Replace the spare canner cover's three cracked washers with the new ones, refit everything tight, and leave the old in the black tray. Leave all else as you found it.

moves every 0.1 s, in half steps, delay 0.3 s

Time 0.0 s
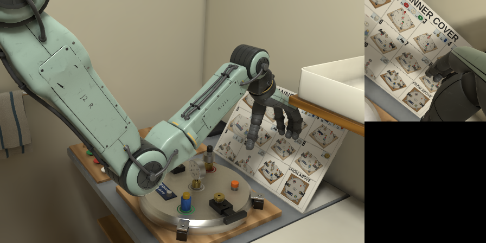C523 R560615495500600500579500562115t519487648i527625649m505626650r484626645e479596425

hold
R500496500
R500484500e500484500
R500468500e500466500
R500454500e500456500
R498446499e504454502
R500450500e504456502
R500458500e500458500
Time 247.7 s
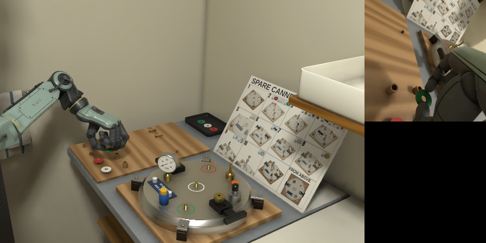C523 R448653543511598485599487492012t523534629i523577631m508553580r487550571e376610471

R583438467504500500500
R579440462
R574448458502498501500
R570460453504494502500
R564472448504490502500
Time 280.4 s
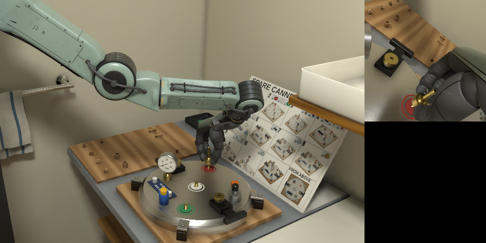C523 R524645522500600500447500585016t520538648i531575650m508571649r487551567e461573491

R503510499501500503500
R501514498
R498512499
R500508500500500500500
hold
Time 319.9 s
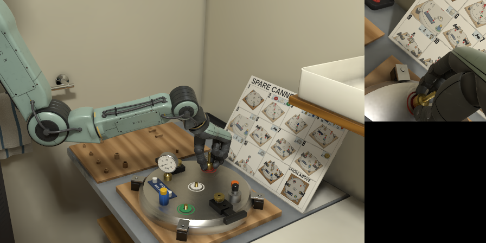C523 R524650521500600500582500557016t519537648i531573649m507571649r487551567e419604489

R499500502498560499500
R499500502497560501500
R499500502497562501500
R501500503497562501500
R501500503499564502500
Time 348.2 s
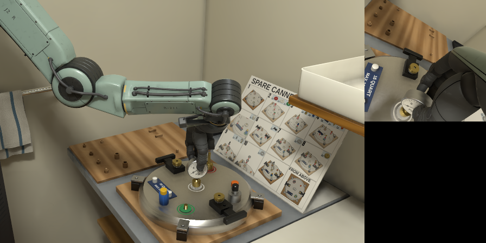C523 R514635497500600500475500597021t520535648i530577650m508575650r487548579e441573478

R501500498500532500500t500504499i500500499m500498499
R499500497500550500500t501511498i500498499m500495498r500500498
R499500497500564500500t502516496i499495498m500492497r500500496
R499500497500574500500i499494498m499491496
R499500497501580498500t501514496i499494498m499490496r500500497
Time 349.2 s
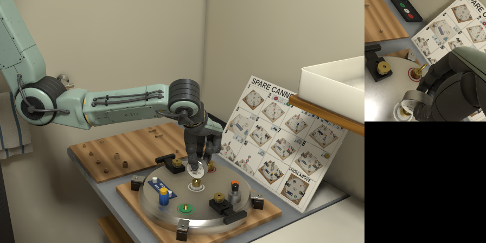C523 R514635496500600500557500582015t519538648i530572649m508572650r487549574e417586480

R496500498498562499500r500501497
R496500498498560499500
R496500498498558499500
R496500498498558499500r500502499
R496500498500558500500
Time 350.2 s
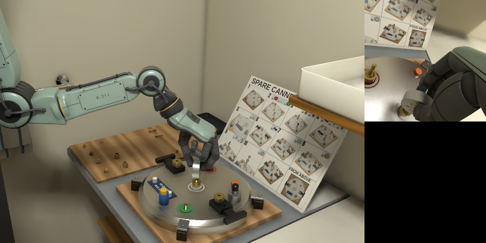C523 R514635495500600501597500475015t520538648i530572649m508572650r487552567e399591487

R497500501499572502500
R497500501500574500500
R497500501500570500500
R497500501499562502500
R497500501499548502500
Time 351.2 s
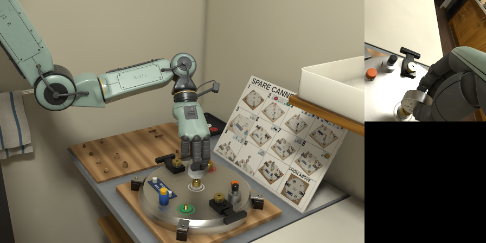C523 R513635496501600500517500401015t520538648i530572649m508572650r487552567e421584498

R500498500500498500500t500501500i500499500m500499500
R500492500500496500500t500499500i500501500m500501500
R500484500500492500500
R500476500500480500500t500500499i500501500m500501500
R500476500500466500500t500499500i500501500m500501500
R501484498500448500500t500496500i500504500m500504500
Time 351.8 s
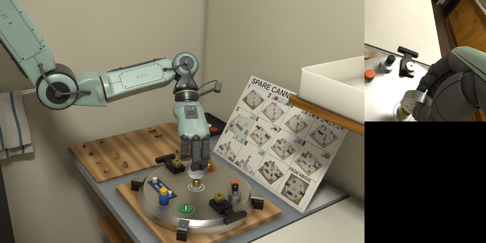C523 R513634496500600500515500401017t520537649i531573649m509573651r487552567e422583498

R501492498500432500500t500494500i500507500m500509499r500498505
R501496498500424500500r500499506
R501498498501422498500m500504500r500499506
R500500500501426498500t499499500r500499506
R500500500501432498500i500501500r500498505
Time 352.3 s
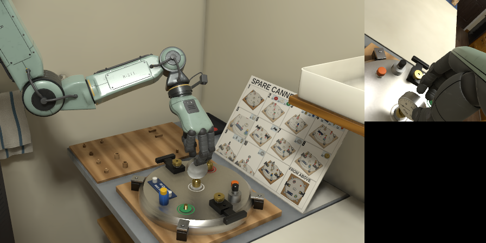C523 R513629496499600500553500415026t520532649i531578649m509578650r487551569e413587494

R503500499501436498500r500498504
R503500499501438498500
R503500499501440498500
R500502500500440500500r500500501
R500500500502440501500
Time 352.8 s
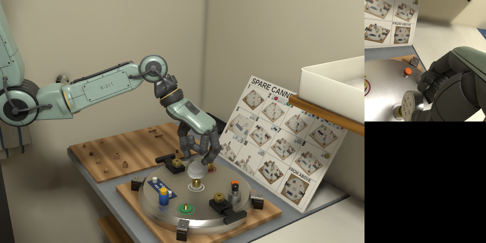C523 R513629495499600499594500467033t519530648i531582650m509582650r487549578e401591488

R502500501503438499500
R502500501501438498500
R502500501500436500500
R502500501501434503500
R502500501502430501500
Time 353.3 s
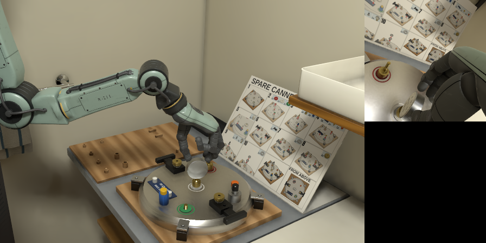C523 R514629496500600500597500525033t519530648i531582650m509582650r487548580e402591485

R502500501500426500500
R500500500499422502500
R499500502501418503500
R499502502501416503500
R501504503499418502500
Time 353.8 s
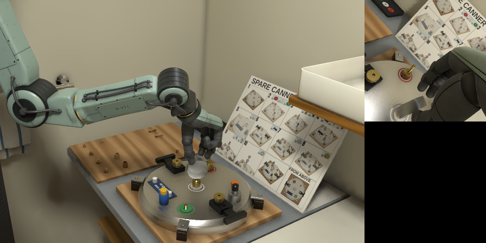C523 R514629496501600500562500579033t519530648i531582650m509582650r487548580e415587480

R499512502499432502500
R499520502499448502500
R497522501499466502500
R498518499500480500500
R498510499
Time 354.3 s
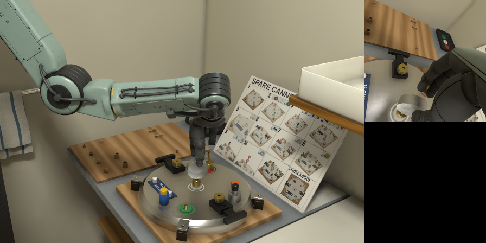C523 R514631497501600500492500600033t519530648i531582650m509582650r487548580e436576478

R500504500500498500500
R499500502
hold
Rt500501500m500498499
Rt500504500i500496500m500495499
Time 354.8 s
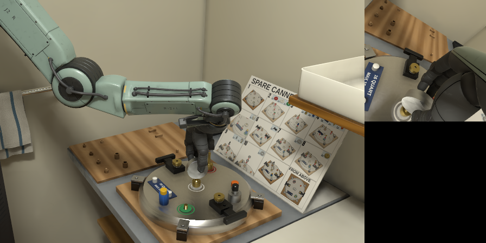C523 R514635497500600500474500597033t519530648i531582650m509582650r487548580e441573478

R501500498t500504500m500495500
R501500498500502500500t500504500i500496500m500496500
R500500500t500504500i500496500m500496500
R499500502500502500500i500496500m500495500
R500500500500502500500t500503500i500496500
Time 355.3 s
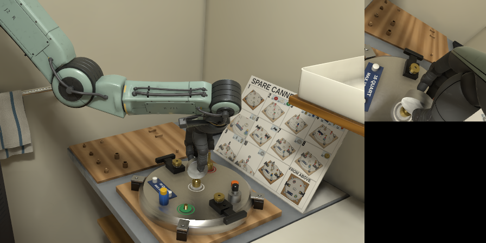C523 R514635497500600500474500597027t519533648i531579650m509578649r487548580e441573478

R500500500500504500500t500499500i500496500m500496500
R500500500500510500500i500501500m500498500
R500500500500520500500t500505499i499499499m499498499r500500499
R501500498500532500500t501512498i499496499m499496498r500500497
R499500497500548500500t502516496i499494498m499493497r500500496
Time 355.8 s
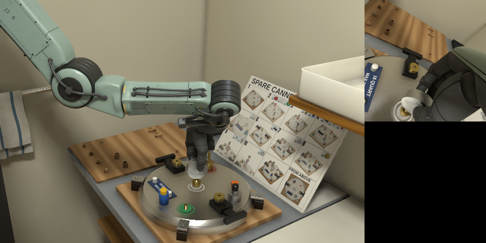C523 R514635497500600500477500597018t519536649i531574650m509572650r487548580e441573478

R499500497500562500500t502514496r500500496
R498500499500572500500t501514496i499493498m500491496r500500497
R498500499500580500500r500500497
R498500499498580499500r500500497
R496500498498576499500r500501497
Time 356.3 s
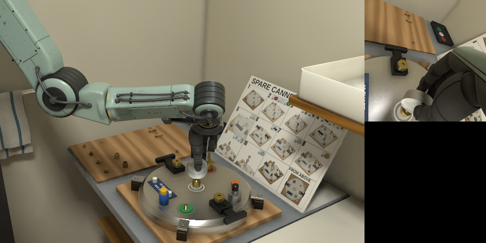C523 R514635496500600500514500599015t519538648i530573649m508572650r487548576e430580478

R496500498501574498500t502514496r500501497
R496500498501570498500
R496500498498566499500r500501497
R496500498498562499500
R496500500498560499500
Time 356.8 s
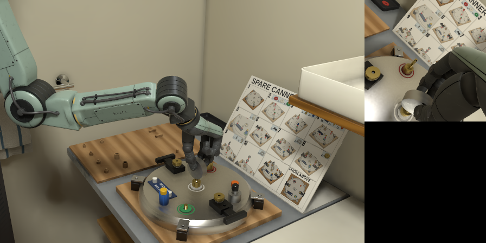C523 R514635496499600500577500564015t519538648i530572649m509572650r487549571e410589482

R496500500498558499500r500502499
R496500500500558500500
R496500500499558502500
R497500501497558501500
R497500501497558501500
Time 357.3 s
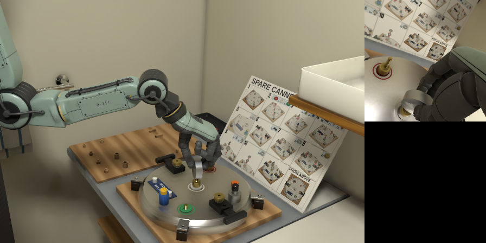C523 R514635496500600501600500510015t519538648i530572649m509573650r487551568e399591485

R496500500499560502500
R497500501499564502500
R496500503499568502500
R496500503499572502500
R496500503499574502500
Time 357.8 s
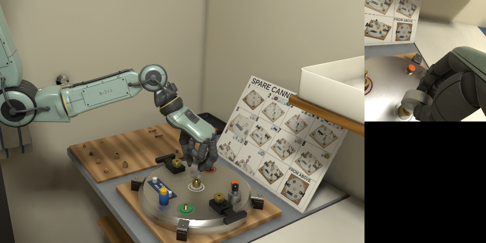C523 R513635495500600501589500455015t519538648i530572649m509573650r487552567e401591488

R496500503499572502500
R496500503499564502500
R496500503499548502500
R497500501499532502500
R497500501501518503500
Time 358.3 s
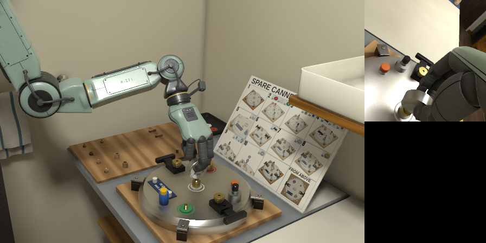C523 R513635496501600501542500409015t520538648i530572649m509572650r487552567e414587495

hold
hold
R499498502t500509498i499496499m499494498
Rt500502500i500499500m500499500
R500492500500496500500t500499500i500501500m500501500
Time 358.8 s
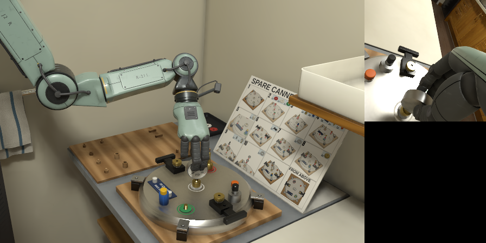C523 R513635496501600500515500401015t520538648i530572649m509572650r487552567e422583498

R500484500500492500500
R500476500500482500500t500499499m500501499
R500476500500466500500i500501500
R500484500500446500500t500496500i500503500m500504500
R500492500500430500500t500494500i500508499m500508500r500498504
R501496498500424500500i500506500r500497507
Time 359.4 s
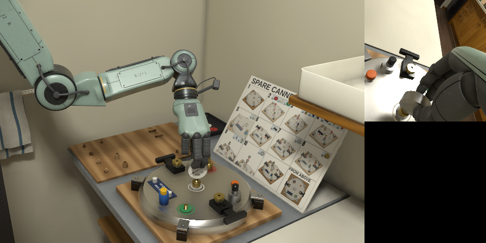C523 R513632496500600500522500402019t520536648i530575650m509574650r487552567e421584498

R501498498501424498500t500497500r500497508
R501500498501428498500r500499507
R501500498501432498500r500500505
R503500499501436498500r500500503
R501502498501438498500
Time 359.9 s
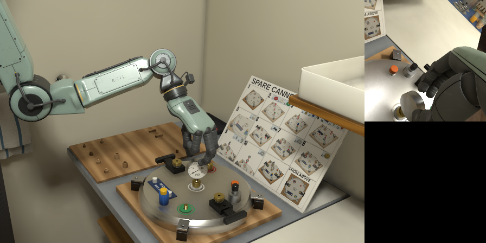C523 R513629496499600500575501434032t520531648i530582650m509582650r487549574e406589491

R501500498501440498500r500500501
R500500500500440500500
R502500501500440500500
R503500499501440498500
R502500501502440501500
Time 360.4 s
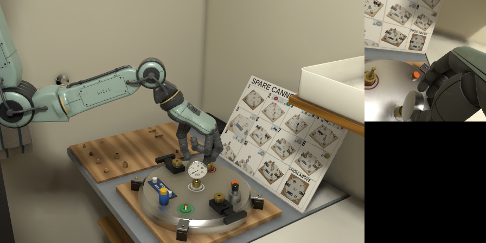C523 R513630496500600500599500490033t519530648i530582650m509582650r487549579e400591486

R500500500502438501500
R502500501500434500500
R502500501500430500500
R502500501502426501500
R500500500501422503500
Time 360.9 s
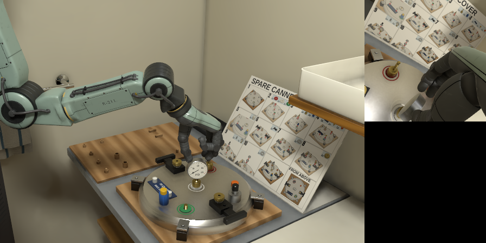C523 R514629496500600500589500546033t519530648i530582650m509582650r487549580e405590483

R499500502499418502500
R501502503499418502500
R501504503499420502500
R499512502499430502500
R497520501501446503500
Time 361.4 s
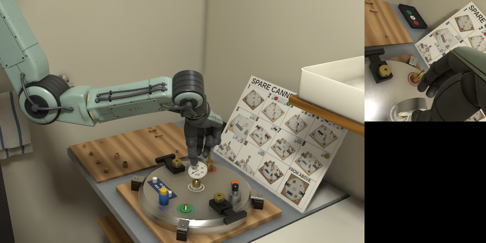C523 R514629496501600500536500593033t519530648i530582650m509582650r487549580e423583479

R497522501501464503500
R500518500500478500500
R500510500
hold
hold
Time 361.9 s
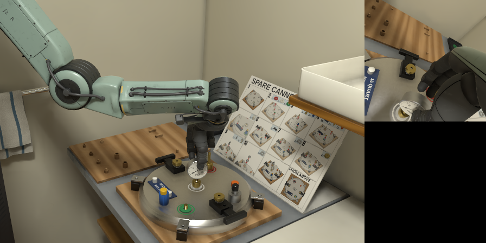C523 R514634497500600500479500598033t519530648i530582650m509582650r487549580e440574478

hold
R500502500t500503500i500496500m499496500
Rt500504500
Ri500496500m500496500
R500498500500502500500t500503500i500496500m500496500
R500498500500504500500t500503500i500496500m500496500
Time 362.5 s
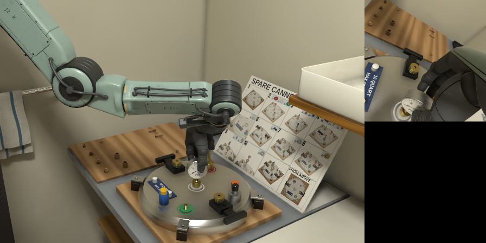C523 R514635497500600500475500597031t520531648i530581650m508581650r487549580e442573478

R498500499500506500500t500503500i500495500m500496500
R498500499500510500500t500503500i500495500m500496500
R500500500500520500500t500498500i501500500m500496500
R500500500500532500500m500495500
R501500498500550500500t500503499i500497499m500499499
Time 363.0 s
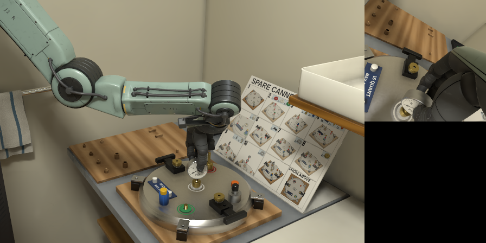C523 R514635497500600500477500597020t520535648i531574650m508574650r487549580e441573478

R499500497498564499500t501510498i499494499m500497498r500500498
R499502497498574499500t501515497i498492498m499494497r500500496
R500502496500580500500t502515497i498493498m499492497
R497500496501580498500r500500497
R499502497499578497500i499492497r500500497
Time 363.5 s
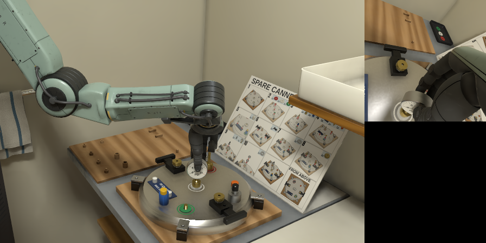C523 R514635497500600500515500599017t519536648i531571650m508573650r487549579e430580478

R499502497500574500500t502513496m500491496r500500497
R497500496500568500500r500500497
R496502498498564499500r500501497
R496502498498562499500
R496500498498560499500r500501497
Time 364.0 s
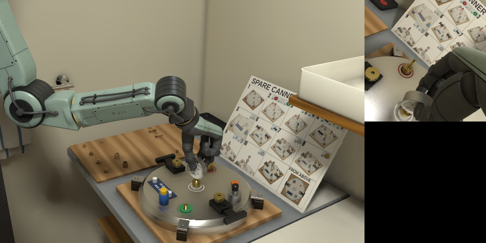C523 R514635496499600500578500563015t519538648i531571650m508573650r487549573e409589482

R496500498498558499500
R496502498500558500500
R496500500500558500500r500502498
R496500500497558501500
R496502500497558501500
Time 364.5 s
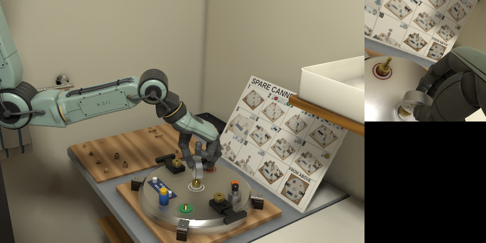C523 R514635496500600500600500509015t519538648i531571650m508573650r487550569e399591485

R496500500499562502500
R496500500499566502500
R495502502499568502500
R495502502499572502500
R495500502499574502500
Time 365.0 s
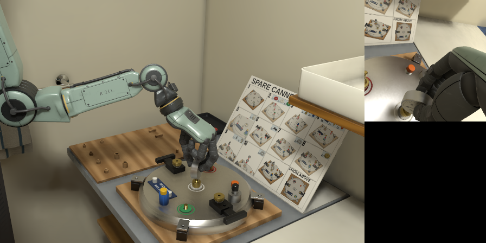C523 R514635496500600501589500454015t520538648i531572650m508573650r487552567e401591489

R496500503499570502500
R496500503498562504500
R496500503498548504500
R496500503499532502500
R496500503502516501500
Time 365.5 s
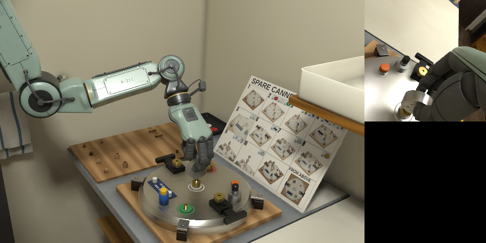C523 R513635496501600501547500412015t520538648i531572650m509573650r487552567e414587495

hold
R497500501499500502500
hold
Rt500511497i499493498m499493497
Rt500504499i499497499m500497499
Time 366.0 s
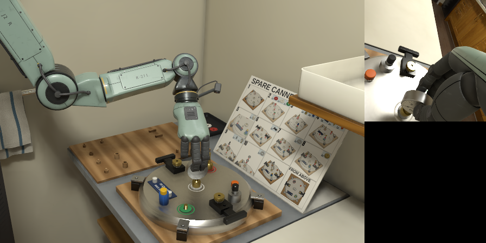C523 R513635496501600501515500401015t520538648i531572650m509573650r487552567e422583498

R500498500502498501500t500499500i500501500m501500500
R500494500502496501500m500501500
R499486502500494500500i500501500
R500480500500484500500t500499500m499501500
R500476500500470500500t500498500i500502500m500502500
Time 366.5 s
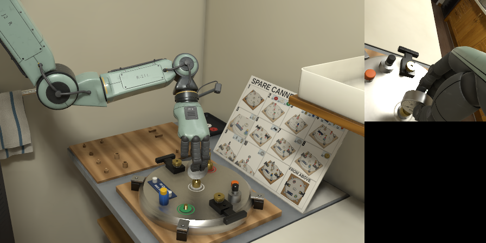C523 R513635496500600500515500401017t520537648i531572650m509573650r487552567e422583498

R500480500500450500500t500494500i500507500m500507500r500499502
R499490497500432500500t500494500i500509499m500507499r500497507
R499496497500426500500t500496500i500506500m500505500r500497508
R501498498501424498500t500499500r500498508
R503500499501426498500r500499506
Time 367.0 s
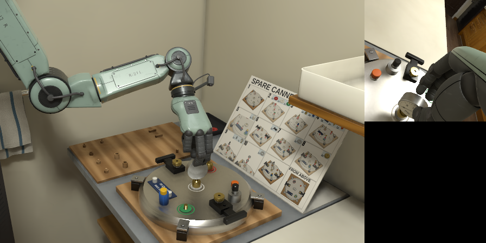C523 R513630496500600500539500408024t520534648i531576650m508577650r487552567e416586496

R501502498501432498500
R501502498501436498500
R500500500501438498500
R502498501501438498500
R503502499500440500500
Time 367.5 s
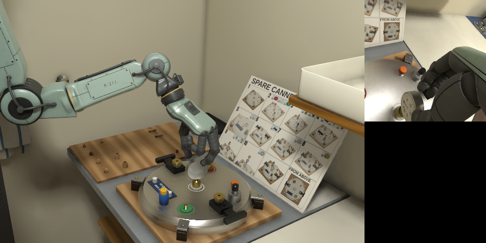C523 R513630495499600500586501448033t520530648i531583650m508582650r487548578e402590489

R503500499500440500500
R502500501502440501500
R500500500502440501500
R500500500500438500500
R502500501500436500500
